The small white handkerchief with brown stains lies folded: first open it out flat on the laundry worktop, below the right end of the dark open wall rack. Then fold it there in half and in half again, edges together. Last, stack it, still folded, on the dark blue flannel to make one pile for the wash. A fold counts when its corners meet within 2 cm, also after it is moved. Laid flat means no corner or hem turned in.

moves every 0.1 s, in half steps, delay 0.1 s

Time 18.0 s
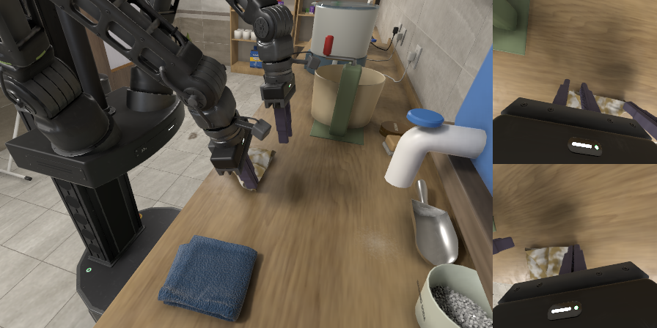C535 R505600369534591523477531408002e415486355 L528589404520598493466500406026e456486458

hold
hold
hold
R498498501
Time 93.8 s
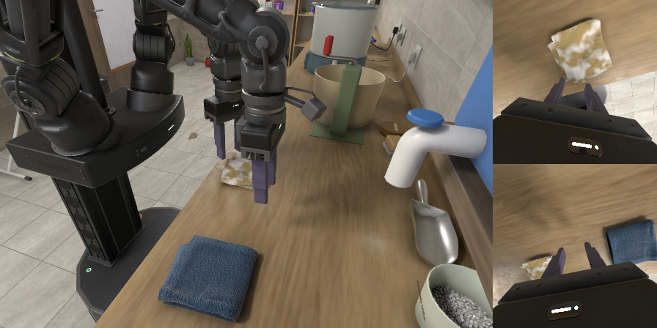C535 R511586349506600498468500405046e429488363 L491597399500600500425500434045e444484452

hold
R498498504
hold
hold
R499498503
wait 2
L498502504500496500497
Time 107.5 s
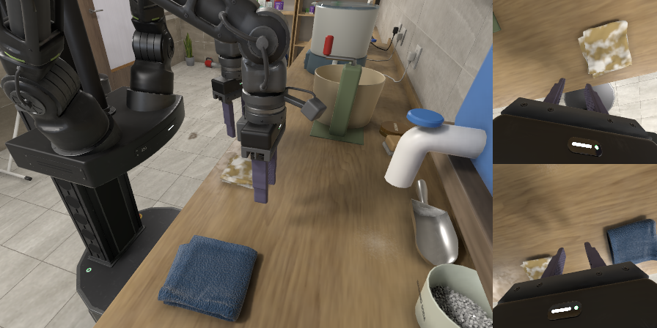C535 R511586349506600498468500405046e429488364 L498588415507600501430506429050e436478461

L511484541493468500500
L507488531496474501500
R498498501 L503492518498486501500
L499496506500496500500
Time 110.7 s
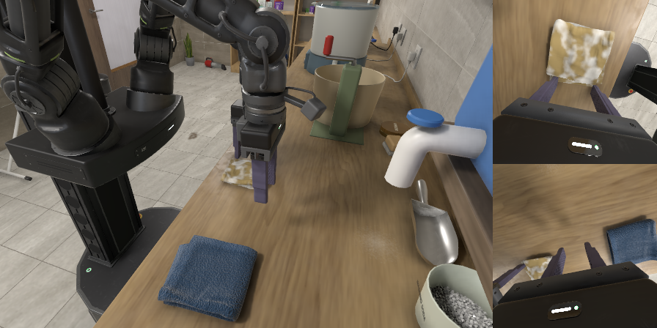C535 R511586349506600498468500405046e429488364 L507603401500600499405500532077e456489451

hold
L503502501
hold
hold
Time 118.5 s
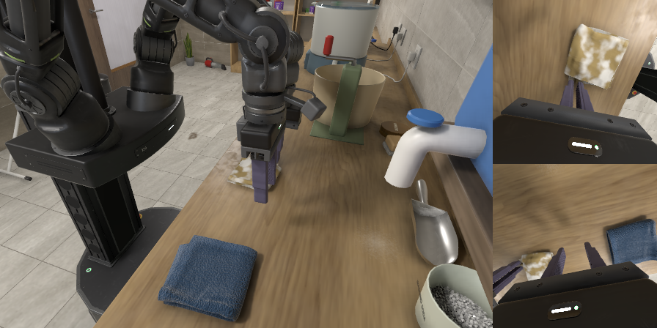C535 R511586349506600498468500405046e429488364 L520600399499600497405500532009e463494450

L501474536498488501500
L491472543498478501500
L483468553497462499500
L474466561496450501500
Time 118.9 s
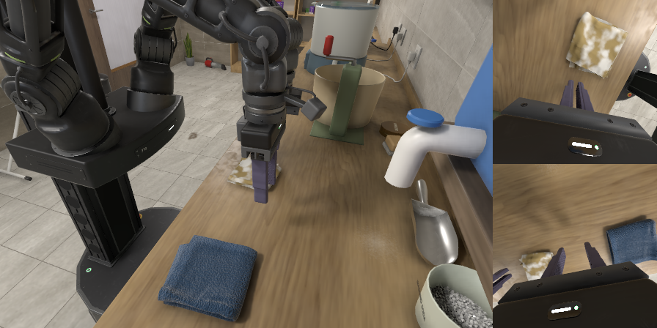C535 R511586349506600498468500405046e428488364 L519595407500600496402500520009e460489455

L470466562496446501500
L471470559497446502513
L472476554498446501500
L471480549499448498526e460476537
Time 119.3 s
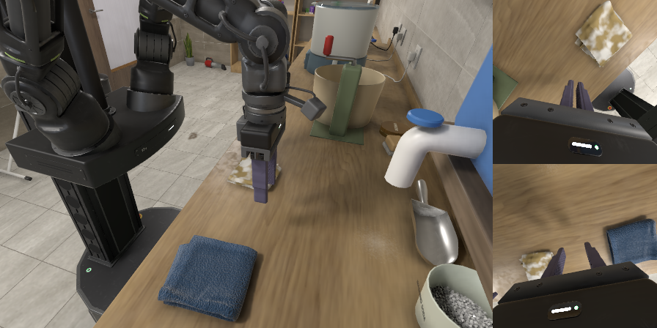C535 R511586349506600498468500405046e429488364 L513588420501600492402500479009e452481467

L471480547499448498500e460480537
L472482544497448499528e465484541
L474484543498450501500
L474486540500454500522
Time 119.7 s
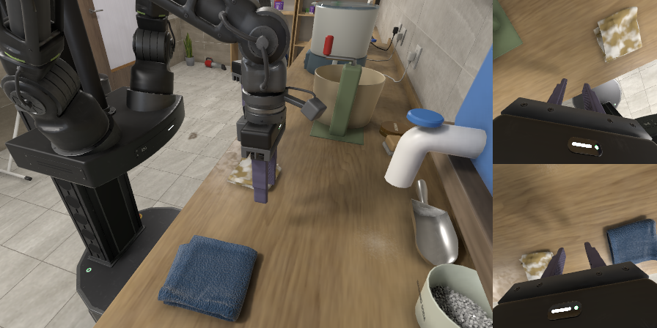C535 R511586349506600498468500405046e429488364 L507584430506599492418500443042e443476477

L478488532500460500500
L483490524500468500500
L490494514502482499500
L495498506
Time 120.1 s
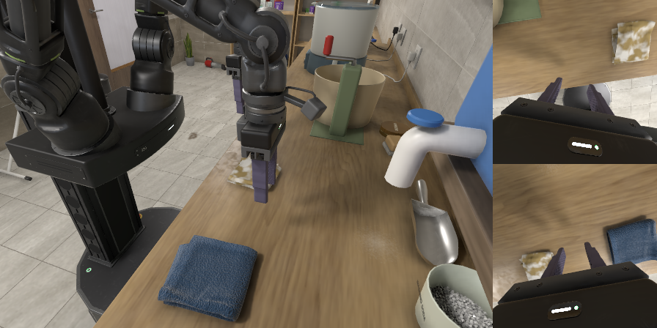C535 R511586349506600498468500405046e429488364 L503582436508599493437500422060e439475486

L498500501500500500500
hold
R498498504499496498500 L498498501
R499500513501484497500
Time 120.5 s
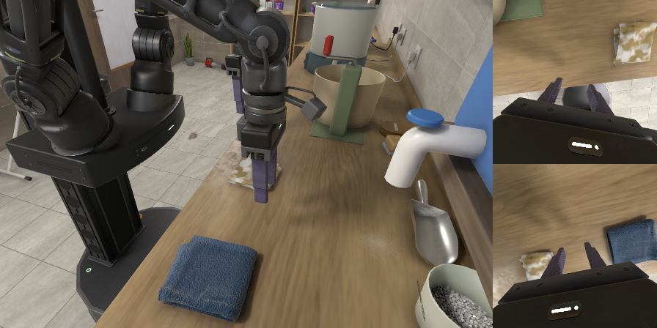C535 R511586349506600498468500405046e429488364 L503582436508599493438500422060e439475487

R501502526501468497500
R501502533499458496500
R502502538499452496500
R502504542499448496500
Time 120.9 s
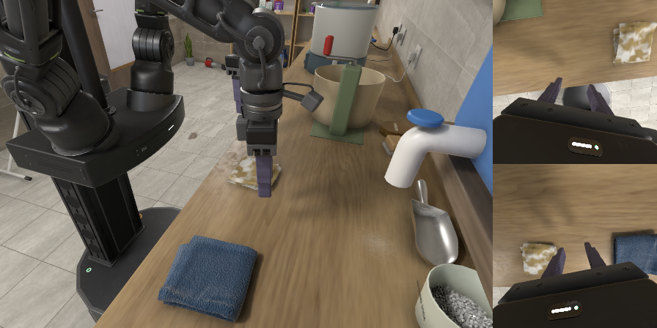C535 R512587355509600500493500400046e427487363 L503582436508599493438500422060e438475487

R504506544501446494500
R505504543501446494500
R504506541501446494500
R507508541502446496500
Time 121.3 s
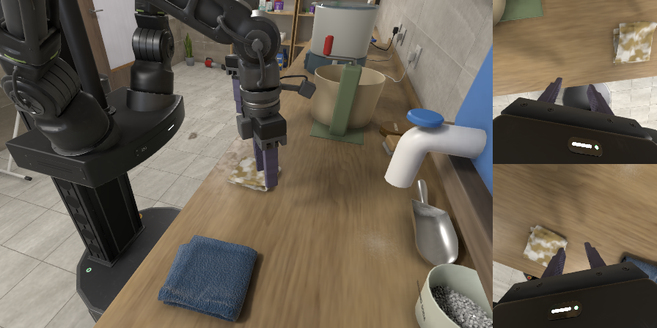C535 R513588364512599504534500406046e427487363 L503582436508599493438500422060e439475487

R508508540504446495500
R511512541504444495500
R510514542504444495500
R508514540505446497500
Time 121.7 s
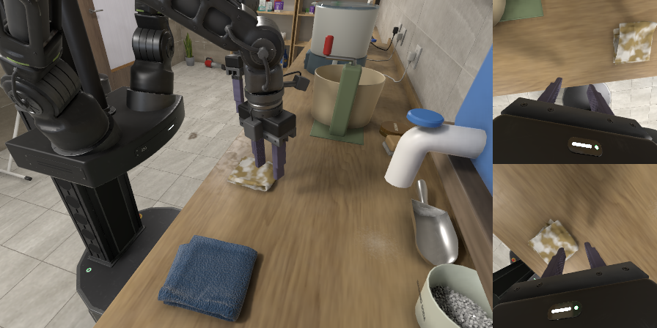C535 R515591373512599512570500429046e429489361 L503582436508599493438500422060e439475487

R509512538503448498500
R508510533503456498500
R505508525503466498500
R502504513502482499500
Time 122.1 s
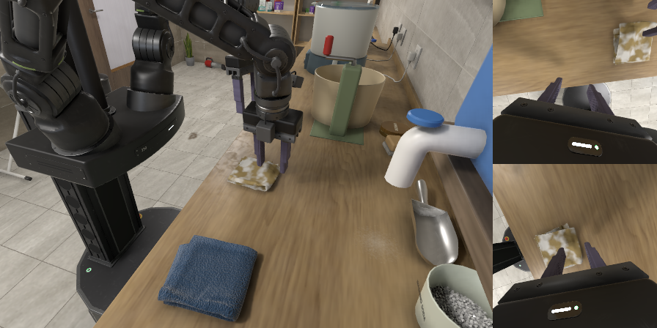C535 R517594381508598518591500459046e434493360 L503582436508599493438500422060e438475487

hold
hold
hold
R498510501
R498522501
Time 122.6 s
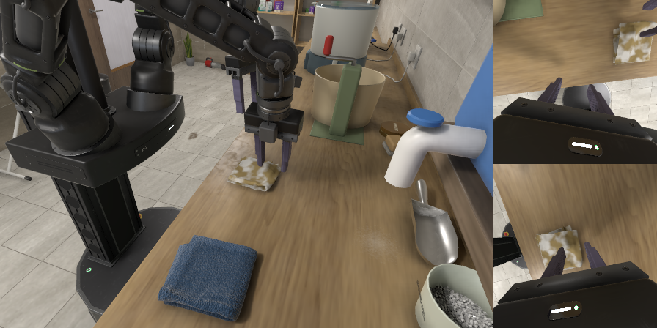C535 R518594382507598519593500463046e435494359 L503582436508599493437500422060e439475487

R497530499
R497530499
R498526501
R498518501
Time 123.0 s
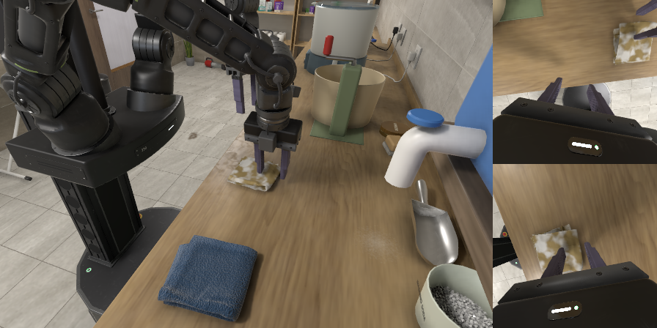C535 R517600382507598519593500463046e437496359 L503582436508599493438500422060e438475487

hold
hold
R498500501500500500494
hold
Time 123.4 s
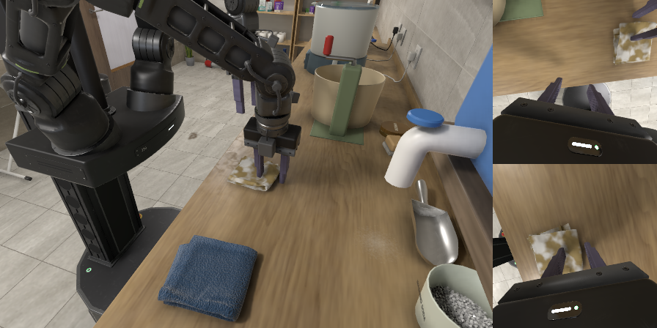C535 R517603382507598519593500463046e438497359 L503582436508599493437500422060e438475487

hold
hold
R497500499499500498493
R496500501
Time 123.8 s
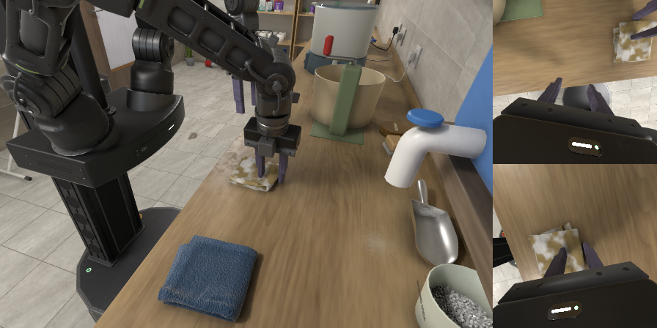C535 R517603382507598519593500463036e438497359 L503582436508599493437500422060e439475487

R494500502500500500494
R494500502
R494500502500500500493
R492500503
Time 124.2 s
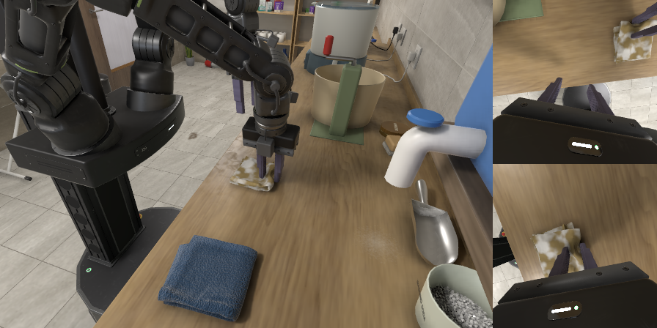C535 R517603382507598519593500463023e438496359 L503582436508599493438500422060e439475487

R492500503501500497493
R491500504
R491500504500500500495
R493500505
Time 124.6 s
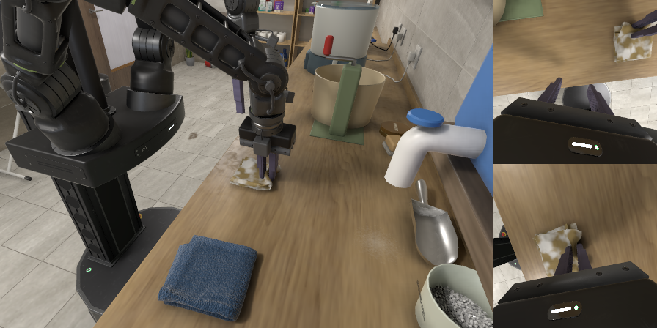C535 R515602382508598519593500463009e436495359 L503582436508599493437500422060e439475487

R493500505
R492500503
hold
hold
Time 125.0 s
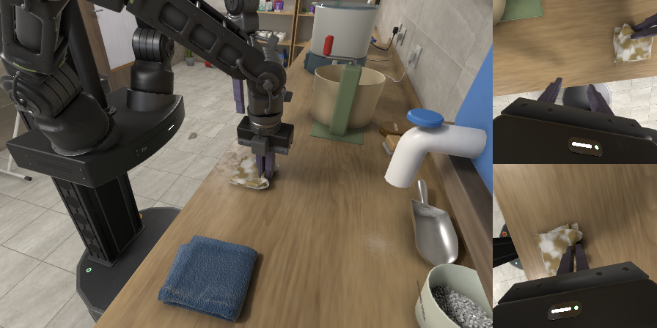C535 R514602383508598519593500463008e436495359 L503582436508599493438500422060e439475487

hold
R497486499500502500500
R495470496500506500500
R494462495500510500500
R495462493500512500500
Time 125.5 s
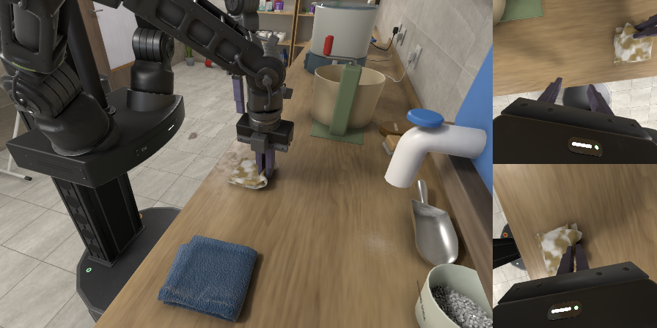C535 R514600382508598519592500461008e434493359 L503582436508599493438500422060e439475487

R495468489500518500500
R492476481500528500500
R490480475500538500500
R487482470500544500500
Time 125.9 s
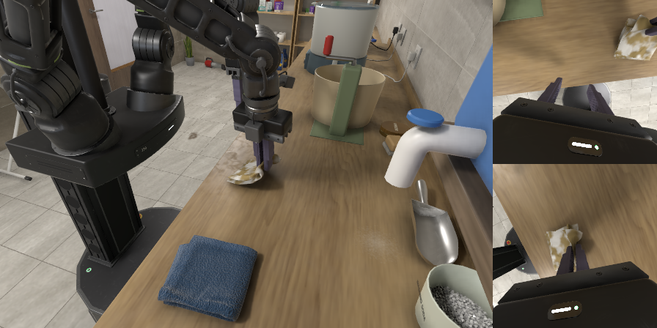C535 R513593380510598518587500451008e429490360 L503582436508599493437500422060e439475487

R484484467500546500500
R485486464500546500500
R487486463500544500500
R484486463500540500500
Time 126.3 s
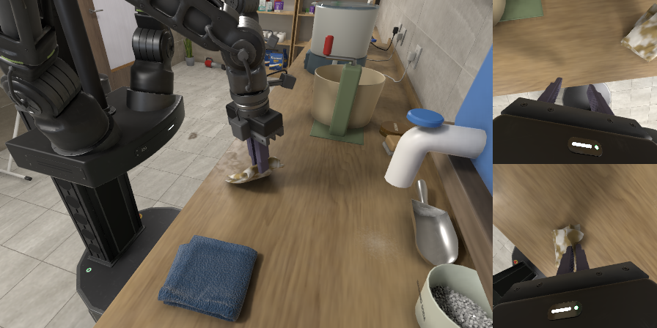C535 R510590372516598513562500422008e422486361 L503582436508599493437500422060e439475487

R482488459498540501500
R480490458498540501500
R481490455500538500500
R481490452500538500500
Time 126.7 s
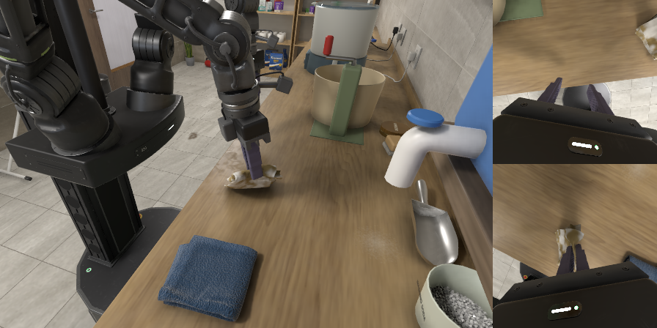C535 R506587363519598507535500406008e417484361 L503582436508599493437500422060e439475487

R480490450500536500500
R479490449500532500500
R477492445498528501500
R477492443498528501500
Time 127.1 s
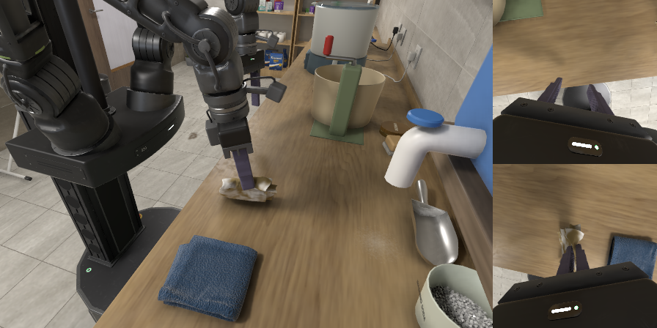C535 R502585352521598502508500400008e412482361 L503582436508599493437500422060e439475487

R475494439500526500500
R473494436500524500500
R474494435499520498500
R474496435500516500500
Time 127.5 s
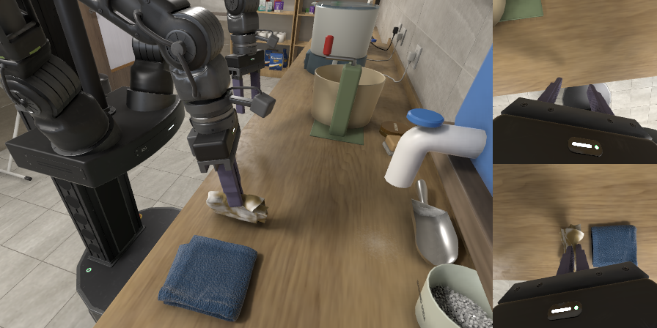C535 R497584338520598498488500401008e409482360 L503582436508599493437500422060e439475487

R473504433498514501500
R472514432498512501500
R473522436500508500500
R477524443499504498500
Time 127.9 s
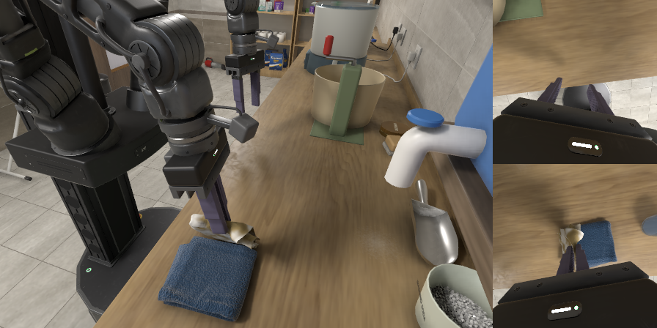C535 R492585325520598495478500402008e408483357 L503582436508599493437500422060e439475487

R481522452
R482522464500502500500
R485522471
R490520475
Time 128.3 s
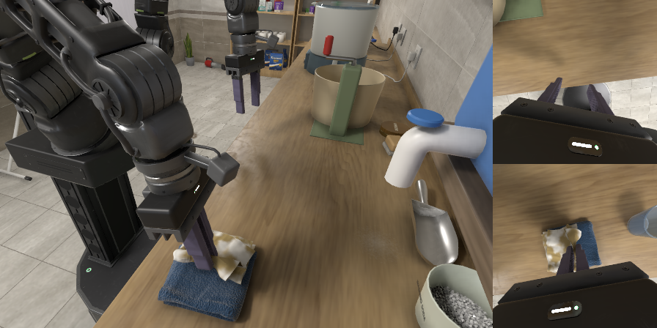C535 R487591312520598495475500403008e409485354 L503582436508599493438500422060e439475487

R492516481
R493514486
R494506492
R497500499
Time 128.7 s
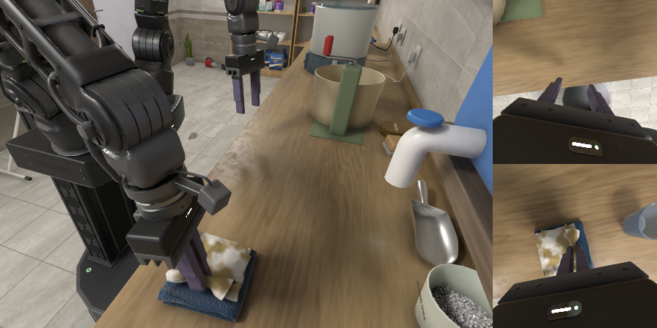C535 R485595307520598495475500403008e411487352 L503582436508599493437500422060e439475487

hold
hold
hold
R498498501500500500514
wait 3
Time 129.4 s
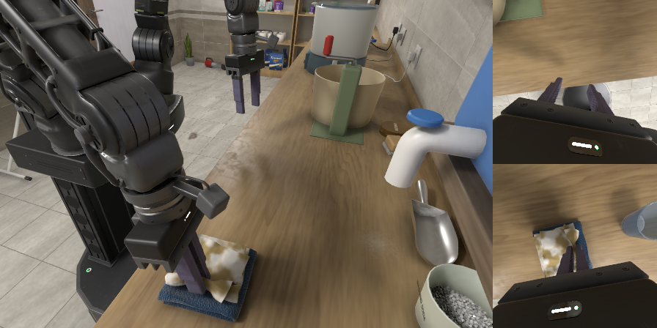C535 R485596307520598495475500403008e411487352 L503582436508599493438500422060e439475487

hold
hold
hold
R498498497
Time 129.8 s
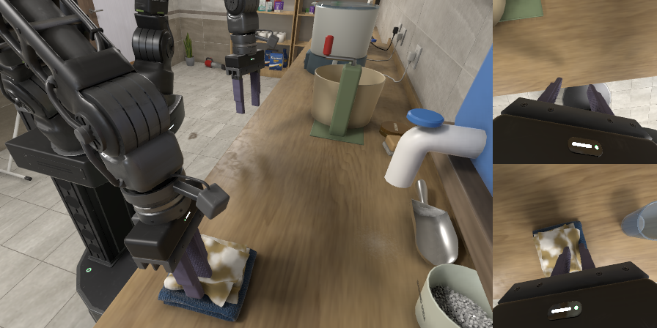C535 R485596307520598495475500403022e411487352 L503582436508599493438500422060e439475487

R495498489
R493498483
R492498478
R494498480
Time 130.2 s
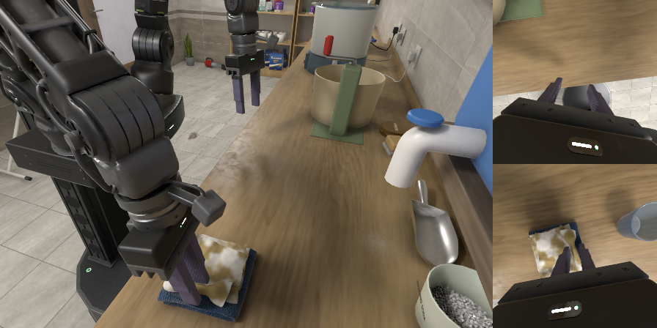C535 R484596304520598495475500403022e411487351 L503582436508599493437500422060e439475487

R495496486
R495488493
R496480501
R493468505
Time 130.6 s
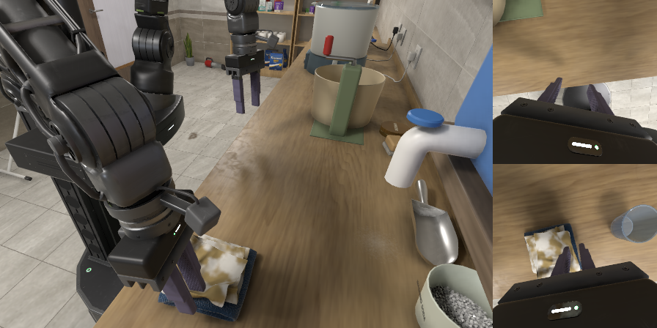C535 R483594301520598495475500403022e411488350 L503582436508599493438500422060e439475487

R491458504
R487452506
R486452507500500500512
R480454514
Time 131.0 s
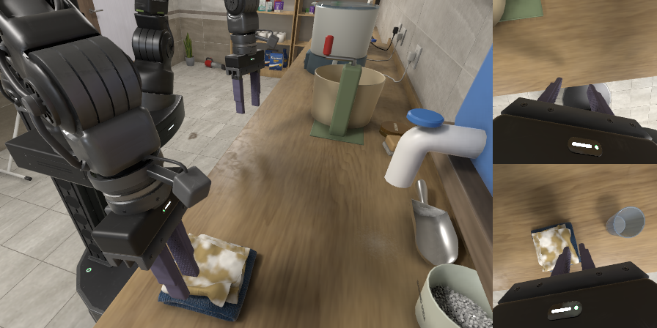C535 R481585302520598495475500403022e407485353 L503582436508599493437500422060e439475487

R477456523500500500524
R471454535
R465452544500500500531
R465454548
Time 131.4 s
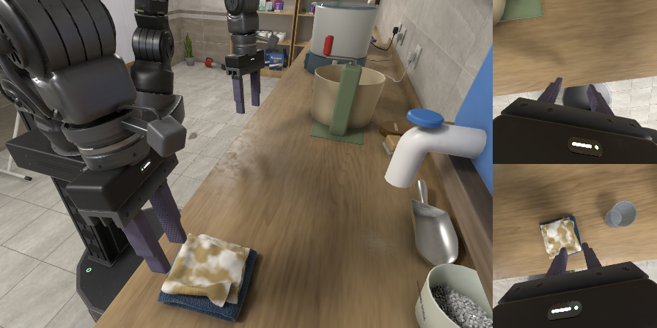C535 R476575307520598495474500403040e399482357 L503582436508599493438500422060e439475487

R465458548501500502525
R468464542
R475472534
R486484519
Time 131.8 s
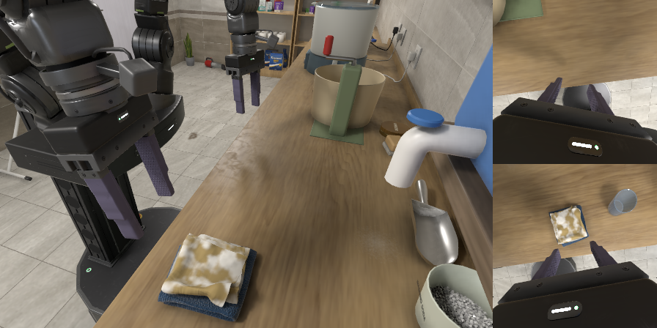C535 R469567317520598495474500403070e387479364 L503582436508599493437500422060e439475487

R495494506
hold
hold
R523512506501490504491
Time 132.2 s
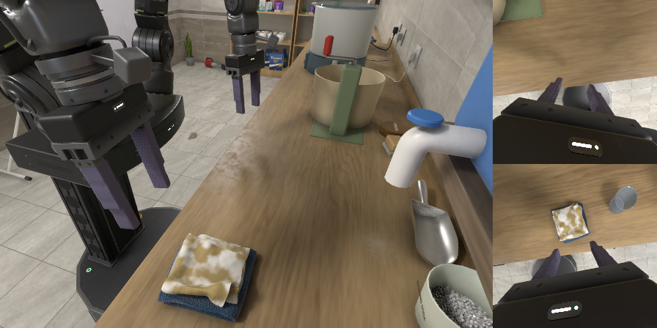C535 R468566318520598495474500403070e385479365 L503582436508599493438500422060e439475487

R547528509501482509482
R566538511502478510500
R573540510501474512473
R573544510499472513500
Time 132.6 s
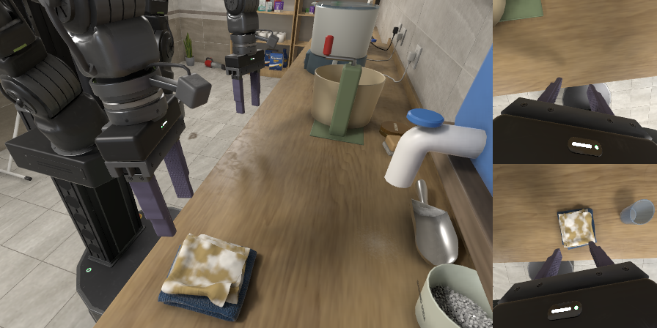C535 R479572320513599499488501401059e396480360 L503582436508599493438500422060e439475487

R568546511500474510479
R559544508498478508500
R546540507498482508500
R532540504500486507500
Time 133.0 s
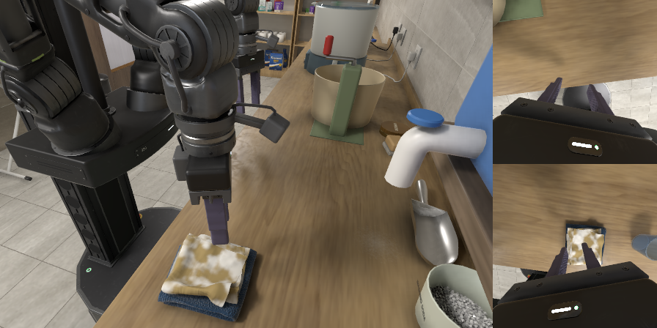C535 R492582321505600500505500400034e416487355 L503582436508599493438500422060e439475487

R521540502499490506500
R513536501498494504500
R508530502498496501500
R503524501
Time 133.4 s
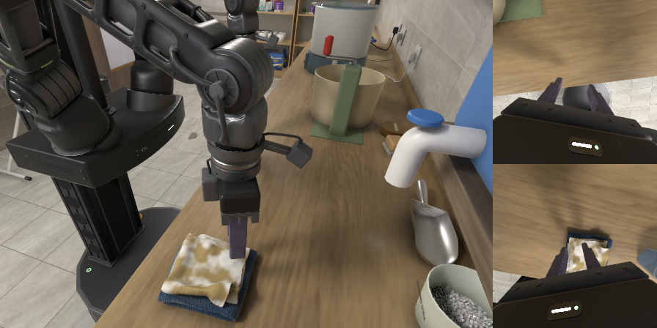C535 R498592322500600500514500401034e425492353 L503582436508599493438500422060e438475487

R498520501
R498518501
R498514501
R498510501
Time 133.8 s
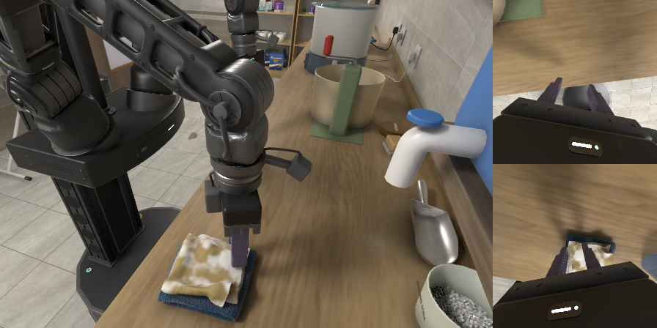C535 R499596322500600500514500401034e427494352 L503582436508599493438500422060e438475487

R498506501500498500496
hold
R498498504500500500492
R497498507
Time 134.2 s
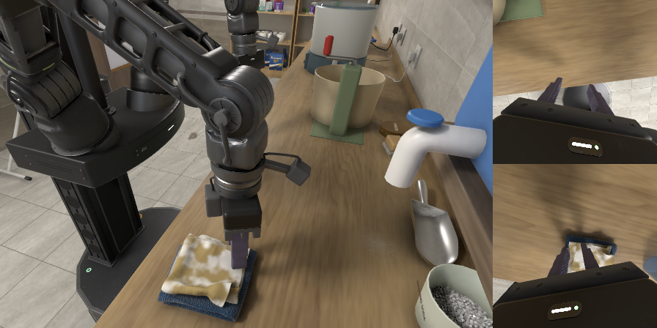C535 R499598321500600500515500401026e428494352 L503582436508599493438500422060e439475487

R498498508500500500496
R498498508
R498498508499500498496
hold
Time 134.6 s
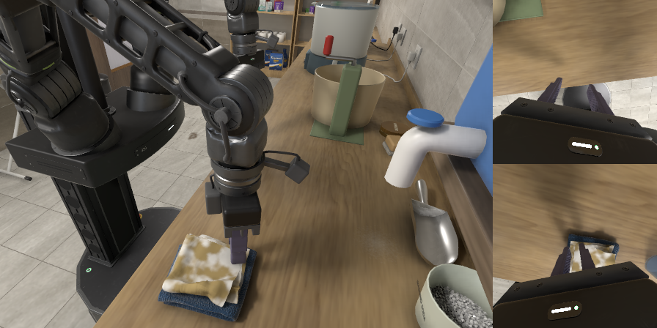C535 R498598323500600500515500401018e428494352 L503582436508599493437500422060e439475487

R498498504500500500500
R498494504
R499488503
R498480501
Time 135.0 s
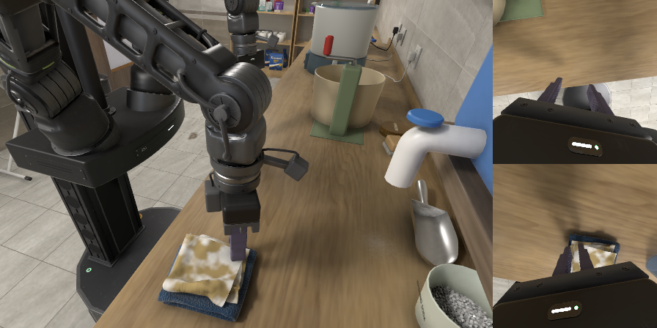C535 R498597323500600500515500401018e427493352 L503582436508599493438500422060e439475487

R498474501
R498470501
R496470501500502500514
R488466496501508497500
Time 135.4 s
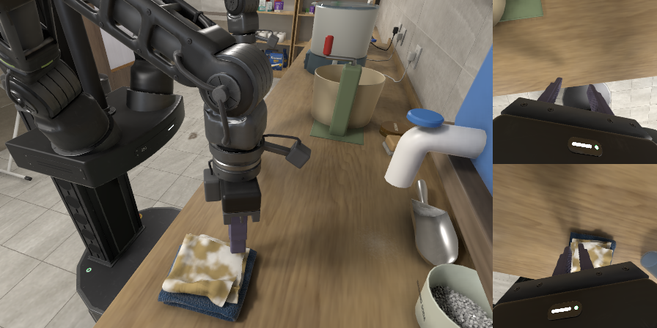C535 R498592323500600500515500401018e426492353 L503582436508599493438500422060e439475487

R472460491499514496528
R455454485500522493500
R444452483500528490535
R440454488500530490500
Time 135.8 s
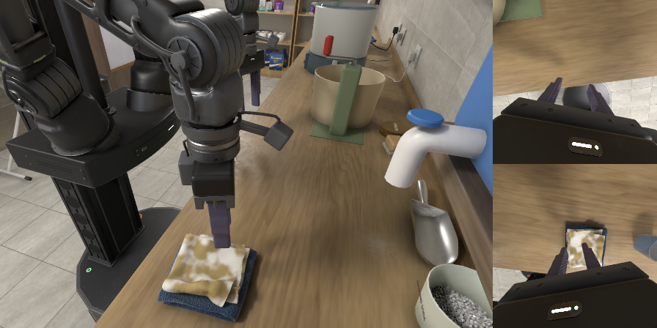C535 R493584321504600500504500400034e417487354 L503582436508599493437500422060e439475487

R443456495500530490526
R452458509499524491500
R459460518498520494516
R462462526499518496500
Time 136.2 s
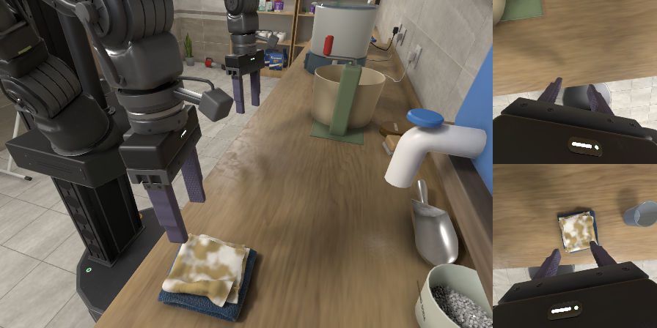C535 R480573321512599497481500402073e401481359 L503582436508599493437500422060e439475487

R463466528499516496508
R469472526499514496500
R476476521499510496500
R485486513
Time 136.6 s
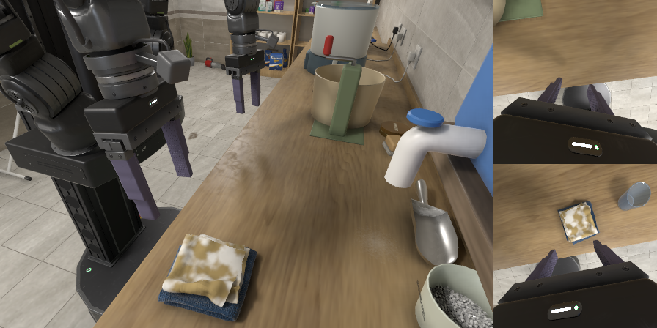C535 R473567326516599495469500405085e389479364 L503582436508599493437500422060e439475486

hold
hold
hold
hold
